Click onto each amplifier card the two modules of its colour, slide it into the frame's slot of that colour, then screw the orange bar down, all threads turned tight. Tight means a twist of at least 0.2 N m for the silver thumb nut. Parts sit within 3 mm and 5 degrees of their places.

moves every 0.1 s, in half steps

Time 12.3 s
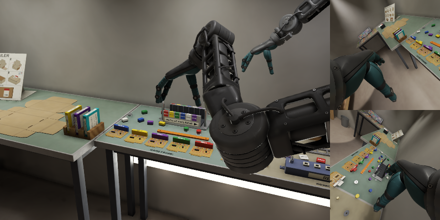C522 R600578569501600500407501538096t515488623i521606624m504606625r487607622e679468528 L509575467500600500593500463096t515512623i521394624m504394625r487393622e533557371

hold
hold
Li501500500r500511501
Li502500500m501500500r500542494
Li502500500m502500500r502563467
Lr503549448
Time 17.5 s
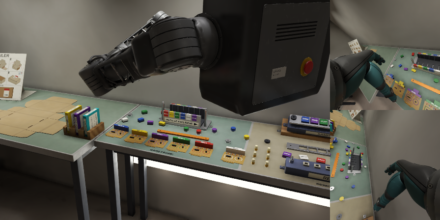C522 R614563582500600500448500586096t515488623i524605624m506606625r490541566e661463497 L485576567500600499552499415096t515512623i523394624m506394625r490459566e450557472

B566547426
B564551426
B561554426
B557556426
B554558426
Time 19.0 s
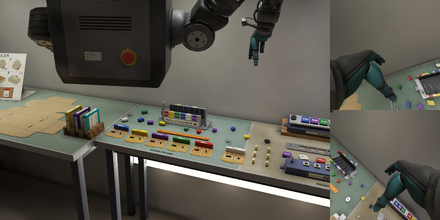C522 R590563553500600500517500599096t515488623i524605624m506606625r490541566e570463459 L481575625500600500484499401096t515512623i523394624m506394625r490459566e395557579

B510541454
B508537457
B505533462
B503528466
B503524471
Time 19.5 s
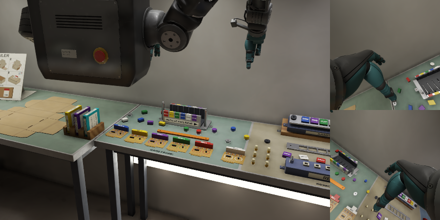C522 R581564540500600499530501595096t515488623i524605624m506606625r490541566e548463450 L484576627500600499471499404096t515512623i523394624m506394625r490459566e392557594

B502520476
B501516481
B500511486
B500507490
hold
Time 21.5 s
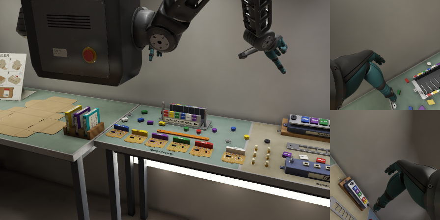C522 R608558522569571514519463591096t515488623i524605624m506606625r490541566e537470436 L486575627500600500465500406096t515512623i523394624m506394625r490459566e391557601

R556486438474522457500e499500498
R549486435469522460500e499498503
R545488432466522464500e499496505
R538488432463524466500e501492509
R534488433461524470500e501494509
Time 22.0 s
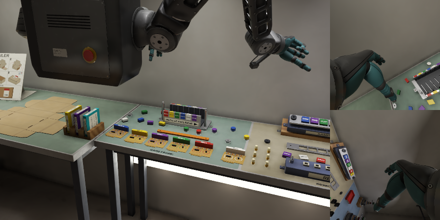C522 R621553504588545482528482594096t515488623i524605624m506606625r490541566e537469437 L486576627500600500465500406096t515512623i523394624m506394625r490459566e391557601

R528486434457522475500e500494507
R523488434454522479500e500496504
R516490434454522481500e500498504
R512492434452522487500e501498502
R507492435451522492500e500498500
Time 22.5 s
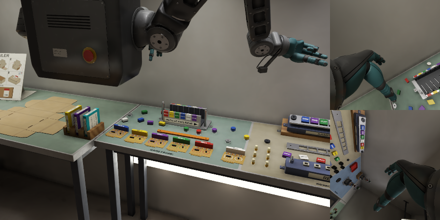C522 R625549486587518454545513588096t515488623i524605624m506606625r490541566e537468438 L486575627500600500465500406096t515512623i523394624m506394625r490459566e391557601

R503492435450522495500e502500499
R497498438450520498500e502504499
R493502439450518502500e502506496
R489506439450518507500e501506495
R486512443451518511500e505506497
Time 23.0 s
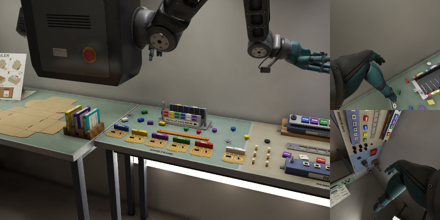C522 R623548469578495437557548566096t515488623i524605624m506606625r490541566e537469437 L486575627500600500465500406096t515512623i523394624m506394625r490459566e391557601

R483532464453512519500e521504515
R480550494457504526500e540502534
R477566531464494529500
R474574558473486528500
R471576572479482527500
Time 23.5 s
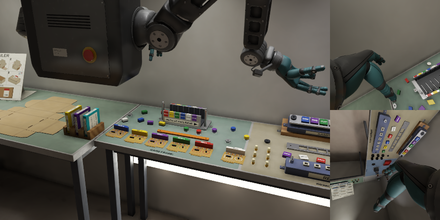C522 R618563474581492442541578547096t515488623i524605624m506606625r490541566e547471444 L486575627500600500465500406096t515512623i523394624m506394625r490459566e391557601

R469572575481480526500
R465570577479478527500
R463568577477476528500
R457564575476474526500
R452562574475472525500
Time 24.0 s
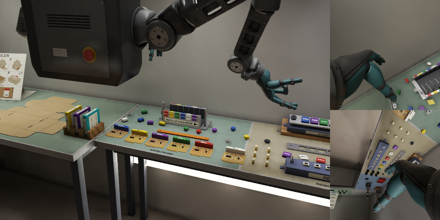C522 R609580494592503460513593536096t515488623i524605624m506606625r490541566e561482453 L486575627500600500465500406096t515512623i523394624m506394625r490459566e391557601

R446558573473470526500
R443556572471468525500
R441550571468464524500
R440546567467464523500
R439540561469462522500
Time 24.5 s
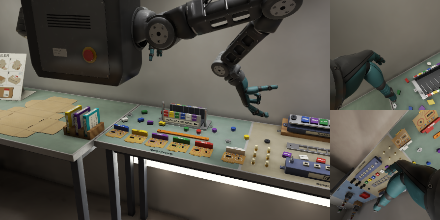C522 R594594512598516486486599509096t515488623i524605624m506606625r490541566e572498459 L486575627500600500465500406096t515512623i523394624m506394625r490459566e391557601

R438538556468462520500
R440534551467462518500
R440530548467462518500
R442526543467460515500
R442524540469458514500
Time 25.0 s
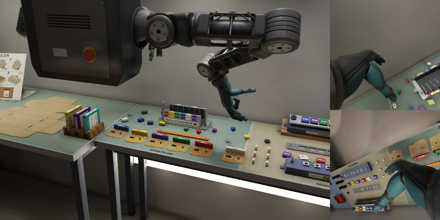C522 R579602526594531512473593474096t515488623i524605624m506606625r490541566e577523460 L486575627500600500465500406096t515512623i523394624m506394625r490459566e391557601

R442522535468458513500
R442520535468458513500
R443518533468458513500
R445516529469458510500
R446514526469458510500
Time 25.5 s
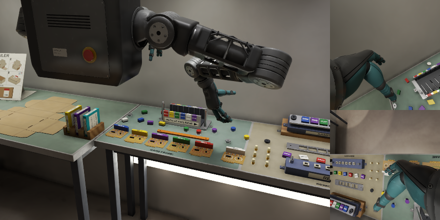C522 R564608535581547534479578441096t515488623i524605624m506606625r490541566e574549462 L486575627500600500465500406096t515512623i523394624m506394625r490459566e391557601

R446514523469458510500
R447512521469456510500
R448512518470456509500
R447510516470456509500e490534534
R447510516470456509500e502510550
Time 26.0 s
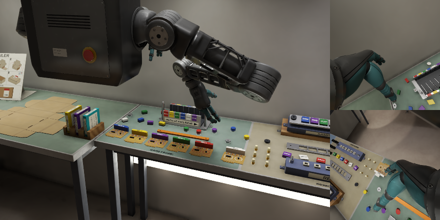C522 R550611540561564546501558418096t515488623i524605624m506606625r490541566e570561469 L486576627500600500465500406096t515512623i523394624m506394625r490459566e391557601

R446510514470456509500e515486563
R449508512470456509500e518472568
R449508508469456507500e515472571
R449508505469456507500e509474569
R448508503471456506500e508476568
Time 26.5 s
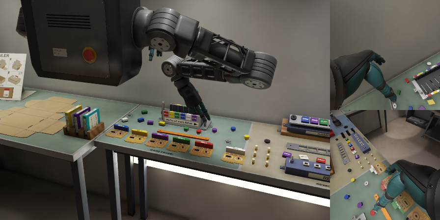C522 R536614543538580546531536412096t515488623i524605624m506606625r490541566e574557486 L486575627500600500465500406096t515512623i523394624m506394625r490459566e391557601

R449508501470456509500e502478564
R451506497469456507500e499480564
R451506497469456507500e495484561
R452506494471456506500e491486562
R453506491471456506500e488486561
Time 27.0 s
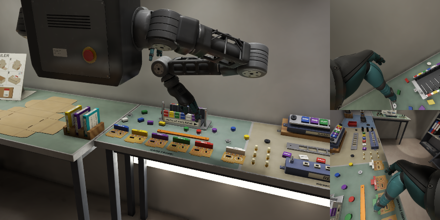C522 R523616541517592535562517423096t515488623i524605624m506606625r490541566e573552502 L486575627500600500465500406096t515512623i523394624m506394625r490459566e391557601

R453506489469456507500e486486558
R454506486469456507500e483484560
R456506485469456507500e481474565
R457506484468456505500e477472570
R460506485468458505500e472466573
